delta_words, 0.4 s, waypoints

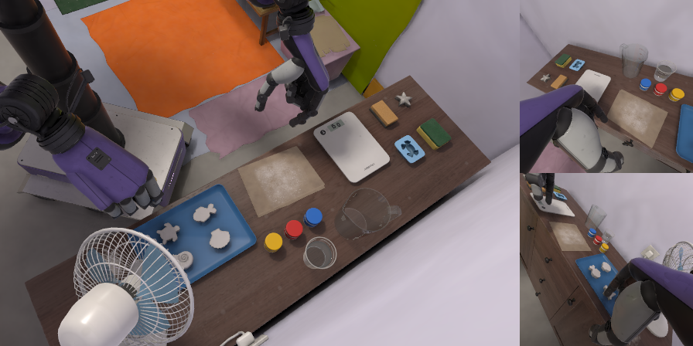R -237 886 325, 0 100 0, 85 0 -52, 55, tips 27 24 218, 27 134 219, 11 76 130, -17 71 116, -37 68 105. L 141 839 561, -42 86 -29, -91 -39 15, 57, tips 27 -23 218, 26 -138 219, 11 -76 130, -17 -70 116, -37 -68 104. Camera 988, 9 91 40, 99 -10 0

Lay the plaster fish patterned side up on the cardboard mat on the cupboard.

R right 56 down 4 away 1 cw 8 close 13t500508500i499498500m500500501r500499500l501500500 L left 3 up 17 near 16 tipnear 7 ccw 4 tipleft 12 close 11t500489500i500509500m500500499r500500498l500500499
